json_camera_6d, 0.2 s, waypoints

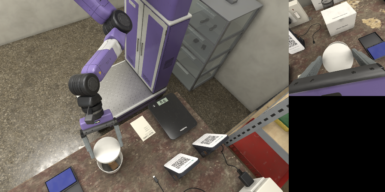R -143 200 678, 20 91 37, -91 31 -28, 101. Camera 823, 8 -51 -85
{"arm": {"position": [-0.143, 0.200, 0.678], "rotation": [0.367, 0.279, -0.887, -0.908, 0.313, -0.278], "gripper": 0.101}}

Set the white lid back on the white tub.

{"arm": {"position": [-0.136, 0.222, 0.677], "rotation": [0.367, 0.279, -0.888, -0.908, 0.313, -0.278], "gripper": 0.098}}
